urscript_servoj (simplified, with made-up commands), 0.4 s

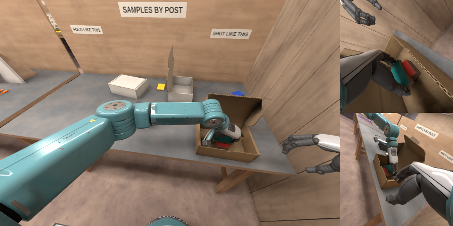R joints 7 48 36 120 95 -95 -24, 388 -361 925, 0 25 -97, 71 68 18, 52, tips 15 13 124, 21 80 125, 4 80 125. L joints 86 -5 -88 76 62 -49 -14, 504 -187 830, 34 -1 -94, 3 100 0, 88, tips 15 3 125, 21 -99 126, 4 -100 125. Torso joints 217. Base. Head 8 45. Camera 187 11 1273, 70 10 -71, 14 -99 0
right: servoj([0.1151, 0.8369, 0.6306, 2.0939, 1.6610, -1.6503, -0.4117])
right: rq_move(117)
right: set_thumb([0.015, 0.013, 0.124])
right: set_index([0.021, 0.080, 0.125])
right: set_middle([0.004, 0.080, 0.125])
left: servoj([1.4941, -0.0815, -1.5332, 1.3208, 1.0853, -0.8633, -0.2407])
left: rq_move(22)
left: set_thumb([0.015, 0.003, 0.125])
left: set_index([0.021, -0.099, 0.126])
left: set_middle([0.004, -0.100, 0.125])
set_torso([0.217])
set_base([0.000, 0.000, 0.0000])
set_head([0.1410, 0.7852])

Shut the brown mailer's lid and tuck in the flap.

right: rq_move(116)
left: rq_move(0)
left: set_thumb([0.015, 0.009, 0.124])
left: set_index([0.021, -0.103, 0.125])
left: set_middle([0.004, -0.103, 0.125])
